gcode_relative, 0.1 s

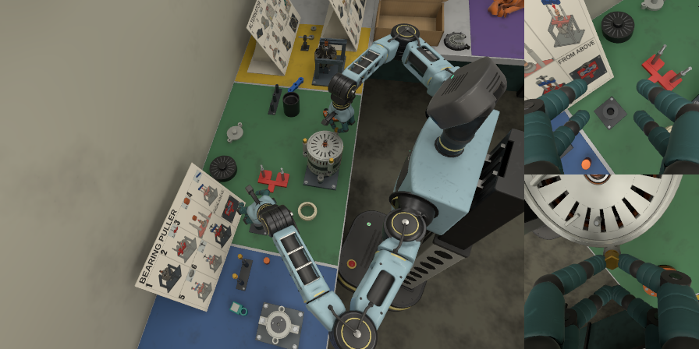R 379 -137 175, -3 -8 -100, 95 -31 0, 8, tips 18 -12 130, 19 13 131, -19 5 130, -19 -5 130. L 494 299 236, 61 -28 -74, -42 -91 0, 47, tips 19 32 131, 19 -32 131, -19 -32 131, -19 32 131. Base. Camera 168 585 1198, 32 -36 -88, -87 -48 -12

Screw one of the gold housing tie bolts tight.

T1 G91 G1 X-2.6 Y2.4 Z0.0 A0.0 B0.0 C-11.1 S0.0
